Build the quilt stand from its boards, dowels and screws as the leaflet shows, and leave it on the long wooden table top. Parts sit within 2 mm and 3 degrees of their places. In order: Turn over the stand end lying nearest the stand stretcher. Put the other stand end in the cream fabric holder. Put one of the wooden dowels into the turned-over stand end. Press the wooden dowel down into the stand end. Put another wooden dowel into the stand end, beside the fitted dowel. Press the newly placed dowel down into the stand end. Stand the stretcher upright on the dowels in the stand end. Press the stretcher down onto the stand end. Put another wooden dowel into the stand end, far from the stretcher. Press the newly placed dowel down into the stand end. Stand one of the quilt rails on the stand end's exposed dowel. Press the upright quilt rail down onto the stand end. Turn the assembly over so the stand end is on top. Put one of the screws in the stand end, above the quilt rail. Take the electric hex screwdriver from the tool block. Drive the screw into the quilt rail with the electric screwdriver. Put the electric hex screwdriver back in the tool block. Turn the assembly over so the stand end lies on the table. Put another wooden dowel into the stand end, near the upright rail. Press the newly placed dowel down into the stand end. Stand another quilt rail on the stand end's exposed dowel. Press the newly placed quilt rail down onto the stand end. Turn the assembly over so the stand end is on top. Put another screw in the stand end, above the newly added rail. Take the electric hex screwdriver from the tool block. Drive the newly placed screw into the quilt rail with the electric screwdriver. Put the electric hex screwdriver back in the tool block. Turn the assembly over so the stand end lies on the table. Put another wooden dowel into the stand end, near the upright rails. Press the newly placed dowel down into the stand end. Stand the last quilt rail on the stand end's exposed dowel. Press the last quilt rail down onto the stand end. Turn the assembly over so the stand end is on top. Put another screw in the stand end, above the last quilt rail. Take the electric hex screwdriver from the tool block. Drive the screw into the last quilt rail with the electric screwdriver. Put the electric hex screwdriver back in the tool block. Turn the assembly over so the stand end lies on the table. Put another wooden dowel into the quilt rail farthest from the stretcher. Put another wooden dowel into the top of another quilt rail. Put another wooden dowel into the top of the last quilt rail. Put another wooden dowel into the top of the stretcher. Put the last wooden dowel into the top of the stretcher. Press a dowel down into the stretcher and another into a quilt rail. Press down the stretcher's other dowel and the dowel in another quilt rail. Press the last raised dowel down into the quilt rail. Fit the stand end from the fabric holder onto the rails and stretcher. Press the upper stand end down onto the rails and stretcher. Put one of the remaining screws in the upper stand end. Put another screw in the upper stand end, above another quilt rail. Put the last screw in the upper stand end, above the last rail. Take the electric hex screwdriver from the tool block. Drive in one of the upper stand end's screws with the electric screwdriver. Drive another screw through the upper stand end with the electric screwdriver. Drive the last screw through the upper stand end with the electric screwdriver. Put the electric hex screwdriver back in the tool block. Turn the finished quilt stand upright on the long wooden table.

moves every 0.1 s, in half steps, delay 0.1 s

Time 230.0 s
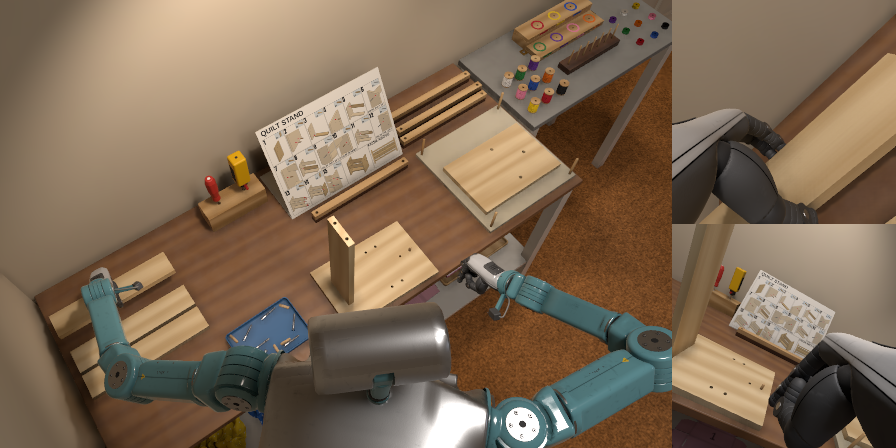C559 R577846417464592513458472586000t521544580i517548624m506544574e646774343 L346873422500600500559500419064t515493624i521415625m504414625e394807341

L502492500
hold
hold
L516484501
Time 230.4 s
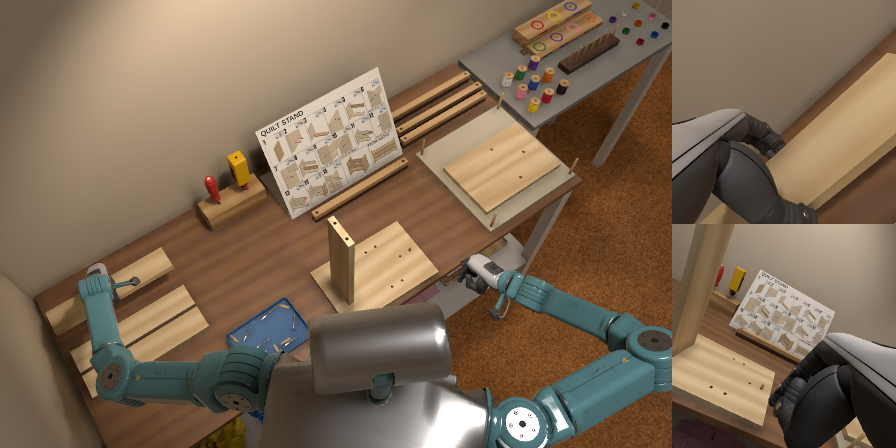C559 R577846418464592513458472586000t521544580i517548624m506544574e646774343 L346872422500600500559500419064t515493624i521415625m504414625e394806341

L536470505
L556456507
L572446508
L583436511
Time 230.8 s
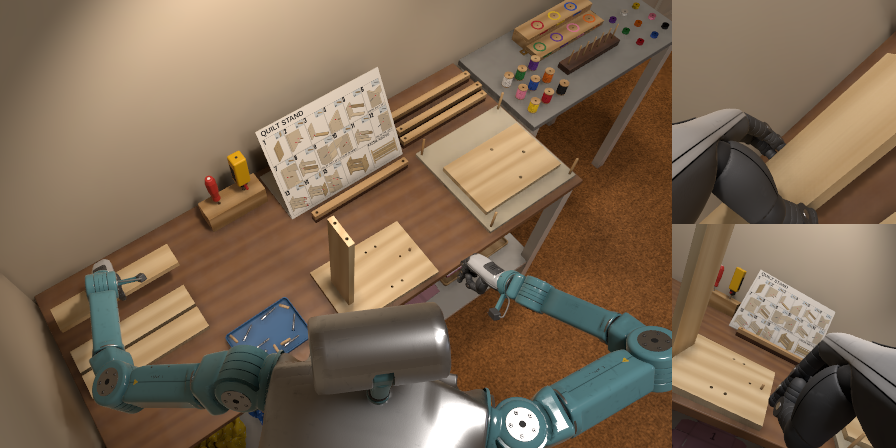C559 R577846417464592513458472586000t521544580i517548624m506544574e646774343 L355866423500600500559500419064t515493624i521415625m504414625e392805335

L589430514
L591430514
L591430512
L591428512
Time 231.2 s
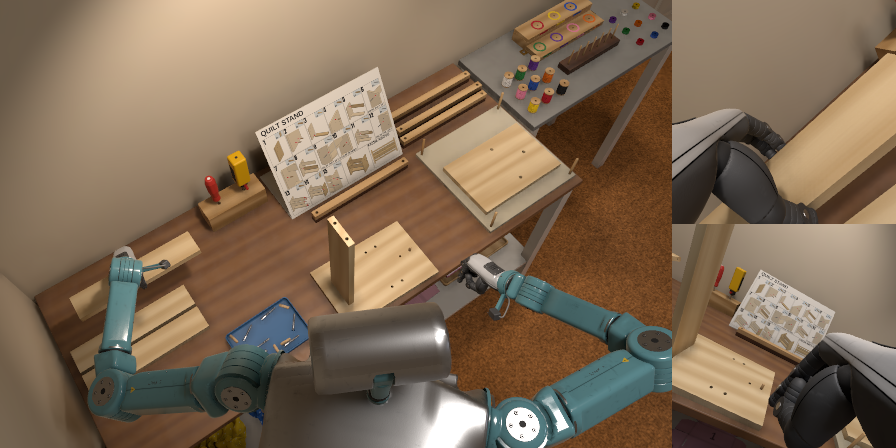C559 R577846417464592513458472586000t521544580i517548624m506544574e646774343 L373852426500600500559500419064t515493624i521415625m504414625e392804333

L591428512e490476523
L591428514
L591430514
L593428514
